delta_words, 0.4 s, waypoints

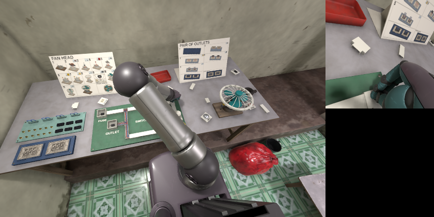R 66 742 557, -1 100 1, 53 -1 84, 0, tips 14 48 122, 23 46 123, 5 48 123, -10 42 57, -22 41 52. Base. Camera 1607, 0 83 55, 100 0 0

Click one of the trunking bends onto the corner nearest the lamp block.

R right 12 up 28 near 8 tipnear 1 cw 1 open 20t500481503i502518502m500517502r500498509l501498507 B500500500
